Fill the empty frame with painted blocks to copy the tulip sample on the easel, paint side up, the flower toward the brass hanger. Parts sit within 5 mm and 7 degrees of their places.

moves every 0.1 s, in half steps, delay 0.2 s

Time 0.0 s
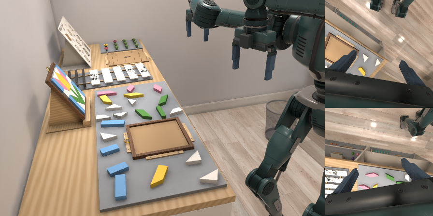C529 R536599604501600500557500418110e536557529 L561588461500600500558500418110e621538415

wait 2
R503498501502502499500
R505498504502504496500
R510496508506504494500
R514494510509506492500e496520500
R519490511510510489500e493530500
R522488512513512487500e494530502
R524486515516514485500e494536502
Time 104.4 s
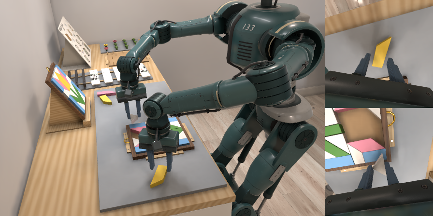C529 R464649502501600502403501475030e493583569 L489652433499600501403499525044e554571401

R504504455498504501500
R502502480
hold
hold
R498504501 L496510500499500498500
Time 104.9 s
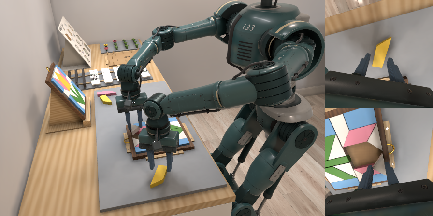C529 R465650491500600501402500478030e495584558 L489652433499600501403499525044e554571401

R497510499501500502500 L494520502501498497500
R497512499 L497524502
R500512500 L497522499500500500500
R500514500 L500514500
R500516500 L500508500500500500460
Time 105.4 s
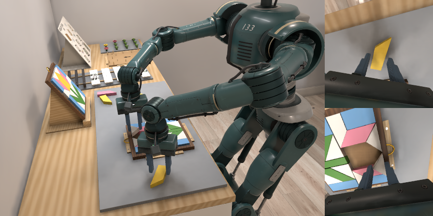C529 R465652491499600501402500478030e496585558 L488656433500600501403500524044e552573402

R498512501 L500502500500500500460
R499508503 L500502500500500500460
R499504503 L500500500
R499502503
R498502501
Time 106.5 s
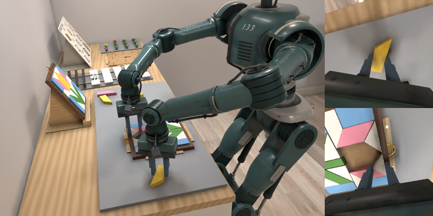C529 R464655492500600501402500478035e496586558 L488657433500600501403500525030e551573402

R500492500 L500492500
R500478500 L500476500
R495468510 L499462506500502500500
R486470526500498500500 L498458511500508500500
R470480553500496500505 L492464531500520500500
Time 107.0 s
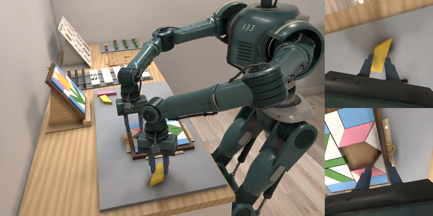C529 R464651492500600501402500478039e495584559 L488653433500600501403500525030e552572402

R455492581500492500500 L484476560499538498500
R442498606500490500500 L477488591499556498500
R438500618500490500500 L474496612500570500500
R435500622500490500500 L472502620502576499500
R433500626500488500500 L470506624502580499500e430504573
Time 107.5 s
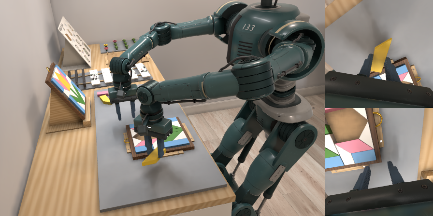C529 R452649514499600501404500471044e493582576 L484647451501600500420500560030e543570409

R433500626500488500500 L470510616500574500500
R435500625500488500500 L475512602501564502500
R435504622500488500500 L482510576501550502500
R433508626500488500500 L487506551501534502500
R438514615501490502500 L492502529500518500500
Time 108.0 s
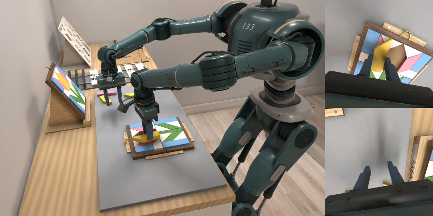C529 R435649547500600501408500461044e494582592 L478649479501600500470500595030e528572427

R446516601501492502500 L496500512
R458512576501492502500 L499500503500502500500
R472508553
R484506527
R493502512500498500500
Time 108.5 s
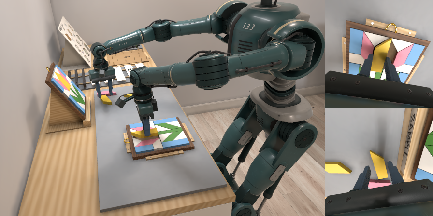C529 R423652571500600501411500455044e494585592 L477650483501600500479500598030e526573430

hold
hold
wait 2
R501510497 L503502501
R501520497502502499500 L504506500503498501500
R501524497 L504510500
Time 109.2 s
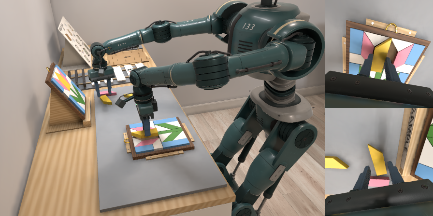C529 R422652572500600501411500454044e494585590 L477650483501600500479500598030e526573430

R499522498 L502512499
R500516500 L501516502
R500508500500500500460 L498516501
R498502501501500502460 L499514498
R500500500500500500460
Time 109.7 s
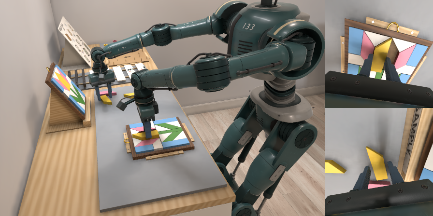C529 R422657572500600501411501455044e494588587 L478653483501600501478499597030e526575430

R500500500500500500466 L501504497
R500500500
L499502498
L499500498
hold
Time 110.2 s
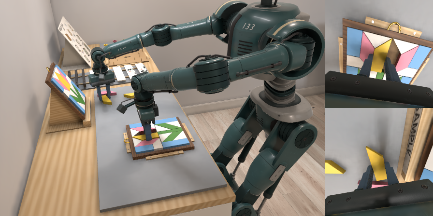C529 R422657572500600501411500455030e494588587 L477654482501600501478499597030e526576430

hold
L500500500500500500510
L500500500500500500509
hold
hold
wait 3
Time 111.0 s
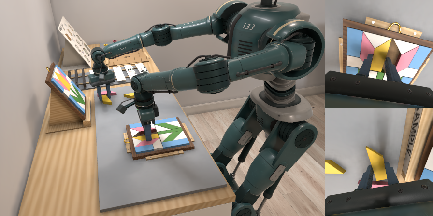C529 R422657572500600501411500455030e494588587 L477654482501600501478499597039e526576430

hold
R500492500 L500492500
R500476500 L500476500
R502462496500502500500 L508466495
R507456488500506500500 L525466484500502500500
R519462471500518500500 L549474469500504500500
R537474443499536498500 L576480452500506500500
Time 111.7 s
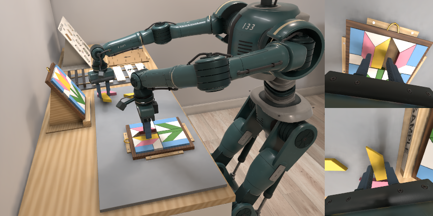C529 R422653572500600501411500455030e494586590 L478650482501600501478499597039e527573429

R554486418499552498500 L598484438500508500500
R568494398499564498500 L611484429500508500500e586476412
R573500387499572498500 L608486431500508500500e590482421
R573500384499574498500 L594486440500508500500e587490435
R575500383501574497500 L573490451499506498500e573496451
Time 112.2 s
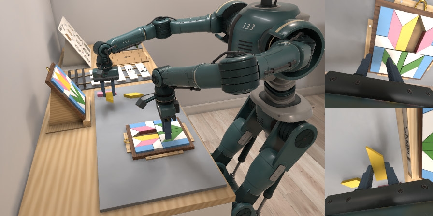C529 R433647555500600501401500489030e495582596 L498645468500600501483499599039e542568410

R576500385501574497500 L551494468501504497500e552498469
R575500383499574498500 L529498482
R573500384499576498500
R574502386500576500500
R574506386502574499500 L500500500
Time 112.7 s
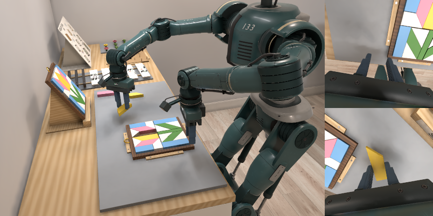C529 R452647525501600501415500553030e493582586 L515642457500600502488498599039e559566399

R569510392499568498500
R560512405499562498500
R546510428500548500500
R532508453500532500500
R517504475500518500500
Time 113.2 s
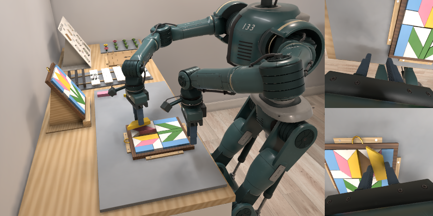C529 R471649494502600500467501594030e494584564 L516642457500600501488499599039e559566398

R505502490
R501500497500502500500
hold
hold
R503502501501500502500
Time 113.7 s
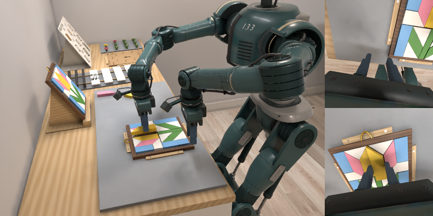C529 R475650489501600500478501598030e495585561 L515642457500600501488499599039e559566398

R504506500
R503510498501500502500
R502514499
R500516500
R500516500
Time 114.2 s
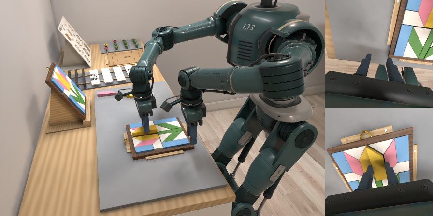C529 R475652489500600500478500598030e495585561 L515642457500600501488499599039e559566398

R500512500
R500506500
R500502500
R500502500
hold
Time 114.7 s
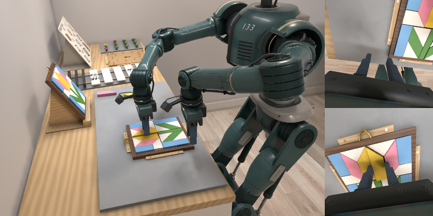C529 R475655489500600500478500598030e495587560 L515642457500600501488499599039e559566398

hold
hold
R500500500500500500510
R500500500500500500509
hold
hold
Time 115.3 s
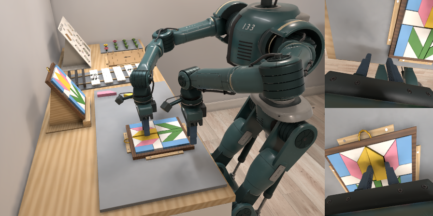C529 R475655489500600500478500598039e495587560 L515642457500600501488499599039e559566398

R500492500
R500476500
R499458510e494470516
R501446528
R503442553501498502540
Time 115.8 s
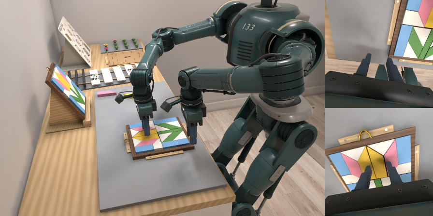C529 R475652489500600500478500598039e495584561 L515642457500600501488499599039e559566398

R506446579500498500540
R506448603502498499540
R508448616502498499540
R508450613500498500540
R506458603500498500539
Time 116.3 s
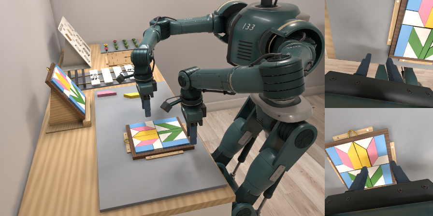C529 R476639505499600501477499597062e492577578 L515642457500600501488499599039e559566398

R506468579502498499500
R504478554
R502488529502498499500
hold
hold
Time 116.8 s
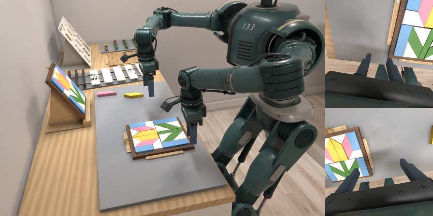C529 R478629528499600501476499597107e496572601 L515642457500600501488499599039e559566398

R500500500
hold
hold
hold
hold
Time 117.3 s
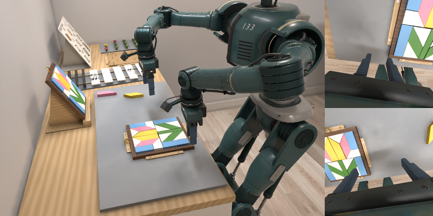C529 R478628530499600501475499597110e496572602 L515642457500600501488499599039e559566398

hold
hold
hold
hold
hold
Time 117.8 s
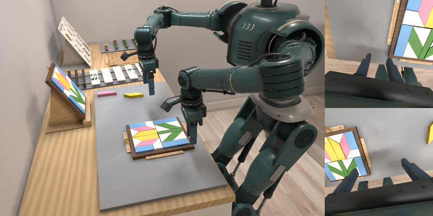C529 R478628530499600501475499597110e496572602 L515642457500600501488499599039e559566398

done
